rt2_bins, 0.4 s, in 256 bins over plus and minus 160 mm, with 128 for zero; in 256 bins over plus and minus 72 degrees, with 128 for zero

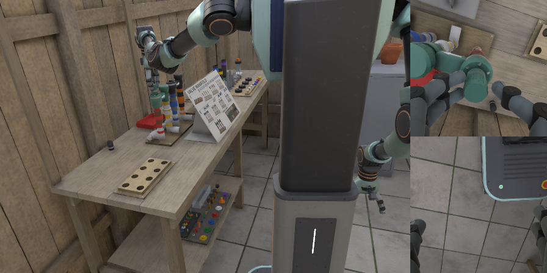R 119 -235 685, 0 0 -100, 0 100 0, 126, tips 0 -75 146, 12 74 147, -12 74 147. L 523 610 1078, -1 0 -100, -100 2 1, 32, tips 0 25 145, 12 -24 147, -12 -24 147. Base. Camera -798 179 1451, 89 14 -43, 12 -99 -8

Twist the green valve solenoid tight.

0 128 128 128 128 128 128 0 128 128 128 128 128 128 128 128 128 128 127 128 128 128 206 191 128 128 128 128 128 128 128 128 128 128 128 128
